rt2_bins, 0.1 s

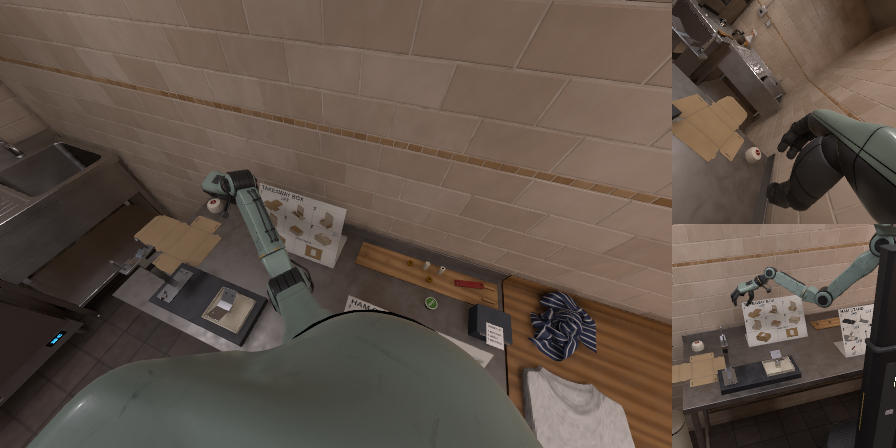R 474 667 336, 29 29 -91, -3 96 29, 51, tips 19 21 148, 31 91 150, 8 91 150, -13 48 80. Base. Head 24 53. Camera 98 31 964, 55 24 -80, 41 -91 0

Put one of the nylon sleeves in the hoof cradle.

0 141 114 127 129 127 129 142 128 128 128 128 128 128 128 128 128 128 128 128 128 128 128 128 128
